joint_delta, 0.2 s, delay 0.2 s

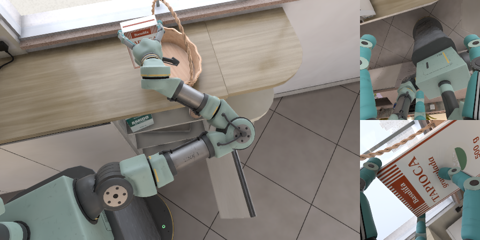R joints -49 80 77 136 77 -81 -45, 447 -489 1309, 91 -19 -38, 0 89 -46, 111, tips 0 -74 147, 36 21 147, -63 40 147. L joints 163 -4 -119 48 -90 165 -112, 314 -20 1572, 0 0 -100, 0 -100 0, 142, tips 0 82 147, 71 -41 147, -71 -41 147. Torso joints 485. Camera -118 -344 1956, 35 -16 -92, -47 -88 -2

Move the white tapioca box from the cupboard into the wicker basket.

R491520475494450488558485t502513503i500500500m511478503 L501502502502501498503500
